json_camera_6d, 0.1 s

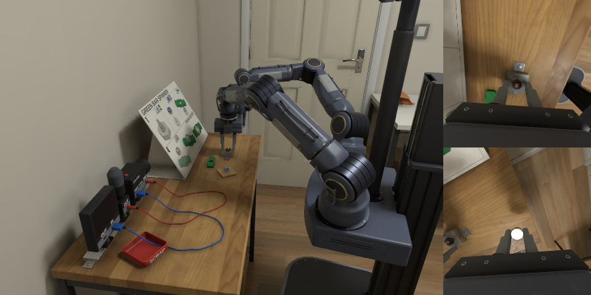R 94 -106 1522, 1 90 43, 47 -38 79, 25. L 28 -3 1370, 1 90 43, 100 2 -7, 35. Base. Camera 631, -1 -90 -43
{"right": {"position": [0.094, -0.106, 1.522], "rotation": [-0.883, -0.196, 0.427, 0.470, -0.384, 0.795], "gripper": 0.025}, "left": {"position": [0.028, -0.003, 1.370], "rotation": [0.077, -0.434, 0.898, 0.997, 0.023, -0.075], "gripper": 0.035}, "base": [0.000, 0.000, 0.000]}

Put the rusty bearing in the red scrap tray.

{"right": {"position": [0.094, -0.106, 1.522], "rotation": [-0.883, -0.196, 0.427, 0.470, -0.384, 0.795], "gripper": 0.000}, "left": {"position": [0.028, 0.000, 1.371], "rotation": [0.077, -0.433, 0.898, 0.997, 0.021, -0.075], "gripper": 0.000}, "base": [0.000, 0.000, 0.000]}
